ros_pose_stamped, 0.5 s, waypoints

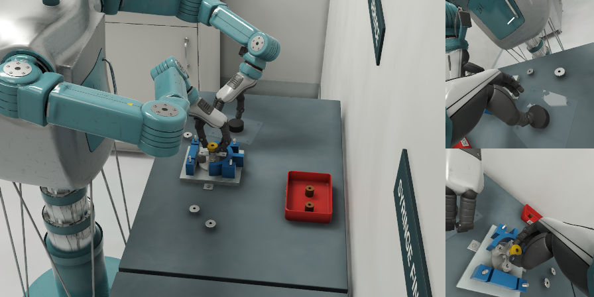R 419 2 75, 0 1 -100, 97 -24 0, 20, tips 14 29 124, 24 64 125, 6 64 125. L 444 154 53, 0 0 -100, 71 71 0, 52, tips 15 -14 124, 23 -80 126, 6 -80 125. Base. Camera 600 -1296 1062, -9 79 -61, 99 12 0
right_pose: {position: {x: 0.4190, y: 0.0019, z: 0.0753}, orientation: {x: -0.786, y: -0.618, z: -0.002, w: 0.002}}
right_gripper: {position: 0.0202}
right_thumb: {thumb_x: 0.0142, thumb_y: 0.0288, thumb_z: 0.1242}
right_index: {index_x: 0.0240, index_y: 0.0640, index_z: 0.1252}
right_middle: {middle_x: 0.0065, middle_y: 0.0642, middle_z: 0.1249}
left_pose: {position: {x: 0.4441, y: 0.1545, z: 0.0527}, orientation: {x: -0.383, y: -0.924, z: -0.001, w: 0.001}}
left_gripper: {position: 0.0516}
left_thumb: {thumb_x: 0.0153, thumb_y: -0.0136, thumb_z: 0.1243}
left_index: {index_x: 0.0234, index_y: -0.0803, index_z: 0.1255}
left_middle: {middle_x: 0.0063, middle_y: -0.0800, middle_z: 0.1250}
base: {forward: 0.0000, left: 0.0000, turn_left: 0.000}

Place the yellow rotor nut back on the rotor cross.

right_pose: {position: {x: 0.4195, y: 0.0012, z: 0.0753}, orientation: {x: -0.493, y: -0.870, z: 0.000, w: 0.002}}
right_gripper: {position: 0.0283}
right_thumb: {thumb_x: 0.0137, thumb_y: 0.0245, thumb_z: 0.1245}
right_index: {index_x: 0.0238, index_y: 0.0683, index_z: 0.1251}
right_middle: {middle_x: 0.0064, middle_y: 0.0684, middle_z: 0.1249}
left_pose: {position: {x: 0.4443, y: 0.1543, z: 0.0527}, orientation: {x: -0.383, y: -0.924, z: -0.001, w: 0.001}}
left_gripper: {position: 0.0513}
left_thumb: {thumb_x: 0.0154, thumb_y: -0.0132, thumb_z: 0.1244}
left_index: {index_x: 0.0234, index_y: -0.0799, index_z: 0.1251}
left_middle: {middle_x: 0.0064, middle_y: -0.0799, middle_z: 0.1248}
